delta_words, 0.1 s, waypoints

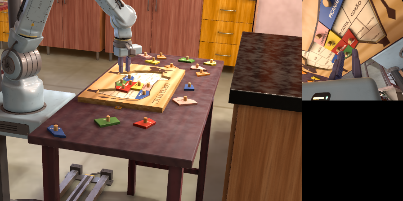R -86 474 1615, 1 100 0, -79 1 -61, 20. Base. Camera 575, 2 35 94, 100 -5 0

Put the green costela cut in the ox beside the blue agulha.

R up 2 tipaway 0
